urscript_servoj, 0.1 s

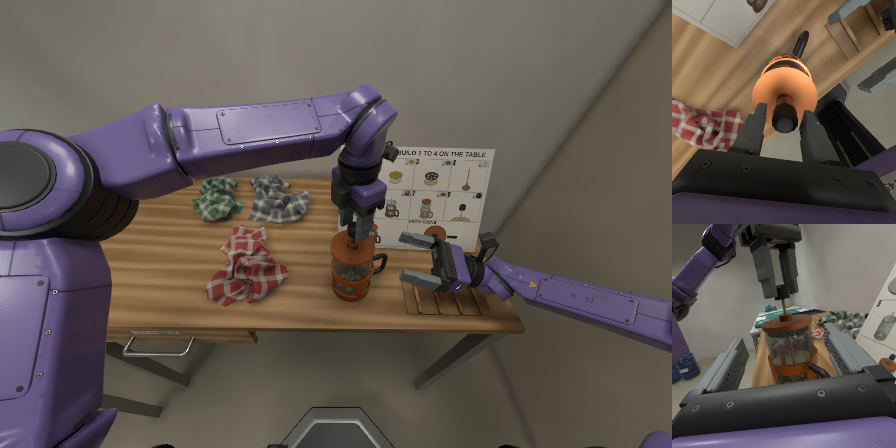R joints 132 75 21 121 52 -63 60, 428 -153 1009, 17 97 17, 98 -17 0, 94. L joints 128 9 75 83 93 108 -23, 451 -37 1074, 0 0 -100, -83 -56 0, 43. Torso joints 684. Base. Head 0 45. Camera 131 0 1403, 71 0 -71, 0 -100 0
servoj([2.3041, 1.3075, 0.3723, 2.1053, 0.9041, -1.1074, 1.0491]) # right
rq_move(0) # right
servoj([2.2298, 0.1610, 1.3177, 1.4408, 1.6286, 1.8826, -0.3954]) # left
rq_move(139) # left
set_torso([0.684])
set_base([0.000, 0.000, 0.0000])
set_head([0.0012, 0.7870])

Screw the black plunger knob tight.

servoj([2.3049, 1.3079, 0.3720, 2.1058, 0.9036, -1.1068, 1.0494]) # right
servoj([2.2483, 0.1578, 1.2968, 1.4435, 1.6604, 1.8644, 0.1630]) # left
set_base([0.000, 0.000, 0.0003])
set_head([0.0030, 0.7863])
